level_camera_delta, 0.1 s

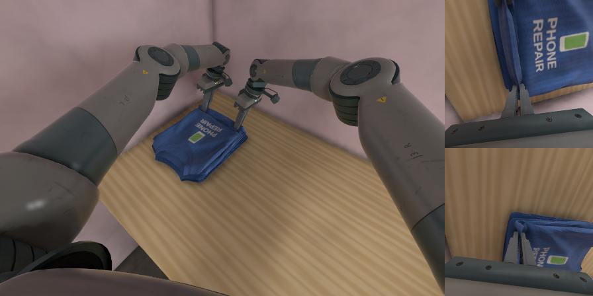R 67 568 602, -26 97 1, -62 -16 -77, 6. L -81 569 722, -26 97 1, -62 -16 -77, 7. Base. Head 15 50. Camera 641, 0 77 64, 100 0 0

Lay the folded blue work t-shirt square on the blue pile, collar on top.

R499502499500500499526 L500502500500500500525
